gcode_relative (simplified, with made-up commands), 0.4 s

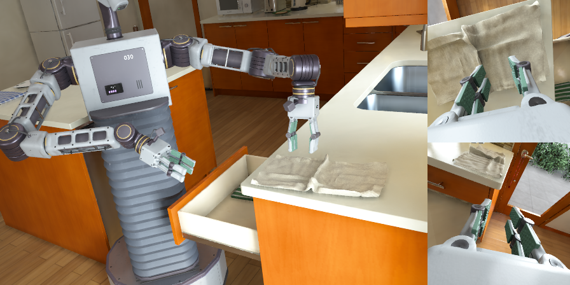R 583 149 948, 57 69 -44, 77 -64 0, 41. L 694 506 996, 19 -15 -97, -63 -78 0, 49. Camera 1808 94 1546, -91 12 -39, 19 97 -14

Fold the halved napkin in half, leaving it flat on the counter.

T2 G91 G1 X-44.9 Y-13.4 Z-5.5 A-3.7 B-5.1 C-0.9 S12.9
